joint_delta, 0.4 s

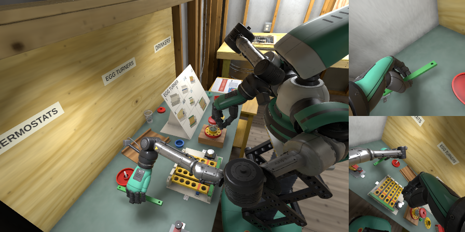R joints 134 -4 -87 97 -86 97 -73, 327 158 347, 1 0 -100, 99 -13 1, 0, tips 14 42 121, 22 49 125, 4 48 124, -13 51 122, -28 53 109. L joints 88 35 -91 68 49 -90 111, 640 304 100, 10 -3 -99, -28 -96 0, 13, tips 15 -33 124, 21 -60 125, 4 -62 125, -13 -59 121, -27 -59 109. Torso joints 284. Base. Camera 397 648 754, 16 -79 -60, -99 -15 -7

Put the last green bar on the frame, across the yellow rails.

R516502495493515493491501t501501499i499496498m500500500r500500500l500500499 L499608489755478601373487t500497499i500503499m500500500r500499500l500500500 T501 B500500500
